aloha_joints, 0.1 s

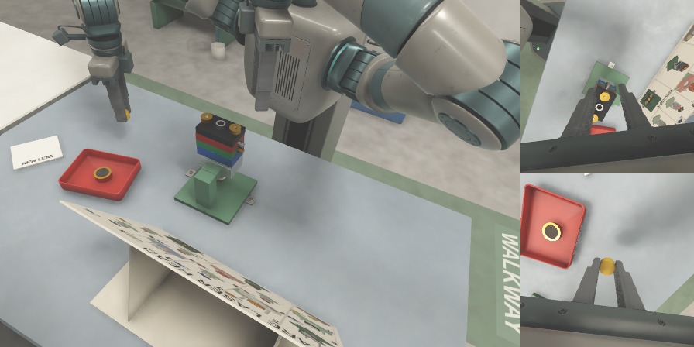R joints 127 39 -117 121 -67 75 119, 492 -185 955, 0 0 -100, -73 -69 0, 25. L joints 125 39 -77 120 -48 104 -129, 386 164 1143, 0 0 -100, 62 78 0, 40. Torso joints 577. Camera 792 496 1495, -54 -41 -73, -68 73 9
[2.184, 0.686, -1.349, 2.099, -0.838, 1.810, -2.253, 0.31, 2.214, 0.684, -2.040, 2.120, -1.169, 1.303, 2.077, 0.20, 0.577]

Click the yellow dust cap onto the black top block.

[2.223, 0.830, -1.337, 2.206, -0.769, 1.829, -2.273, 0.62, 2.221, 0.617, -1.965, 2.097, -1.109, 1.336, 1.922, 0.00, 0.578]
